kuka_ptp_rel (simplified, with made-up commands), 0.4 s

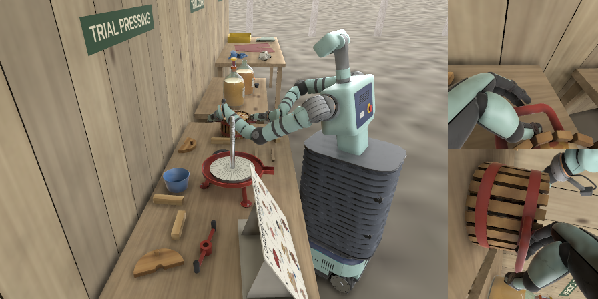R joints 93 17 -92 95 51 -126 101, 562 31 94, 60 -58 -55, 78 56 26, 30, tips 13 18 104, 20 61 105, 5 59 105. L joints 60 24 -6 62 51 -61 88, 768 178 90, 35 -75 -56, -79 -56 26, 30, tips 13 -18 104, 20 -61 105, 5 -60 105. Torso joints 146. Base. Camera -397 1416 816, 58 -65 -48, -75 -66 -2

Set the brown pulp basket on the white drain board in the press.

R: PTP_REL {A1 0.02, A2 -0.07, A3 0.11, A4 0.02, A5 0.07, A6 -0.20, A7 0.02}
R: GRIP(33.5)
R: SET_middle({middle_x 1.2, middle_y 0.4, middle_z -0.6})
L: PTP_REL {A1 -0.02, A2 0.06, A3 0.04, A4 0.11, A5 0.05, A6 -0.05, A7 0.00}
L: GRIP(30.6)
